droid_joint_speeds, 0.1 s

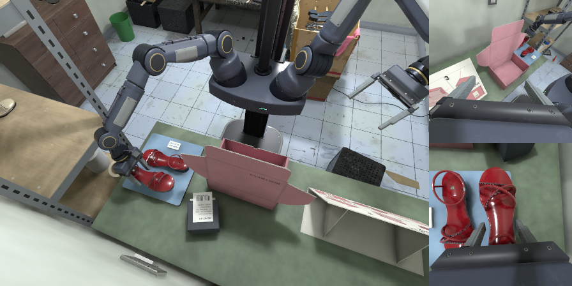R joints 18 64 -6 45 11 65 61, 659 -323 95, 11 37 -92, 99 4 14, 67. L joints 27 -11 -20 105 36 79 80, 351 363 421, 54 -58 -61, -69 -72 7, 110. Torso joints 583. Base. Camera 880 119 933, -47 -22 -85, -35 94 -5

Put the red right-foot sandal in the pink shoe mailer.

[-0.07, -0.51, 0.02, 0.49, 0.02, 0.00, 0.03, 0.46, 0.00, 0.00, 0.00, 0.00, 0.00, 0.00, 0.00, 0.00, 0.000, 0.000, 0.000, 0.00]
